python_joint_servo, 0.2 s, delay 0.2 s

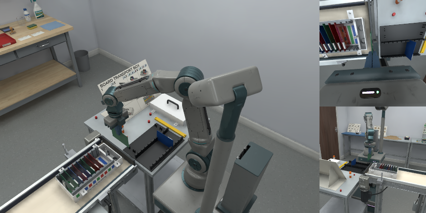R joints -3 9 22 110 -4 62 25, 445 156 239, -1 -1 -100, 1 -100 1, 1. Torso joints 562. Base. Camera -246 622 1090, 51 -57 -65, -75 -67 -1
arm.servo_j([-0.046, 0.153, 0.378, 1.928, -0.069, 1.081, 0.441])
arm.gripper.move(0.001)
torso.move(0.562)
base.move(0.000, 0.000, 0.000)

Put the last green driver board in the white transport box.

arm.servo_j([-0.175, 0.349, 0.481, 1.688, -0.173, 1.150, 0.690])
arm.gripper.move(0.000)
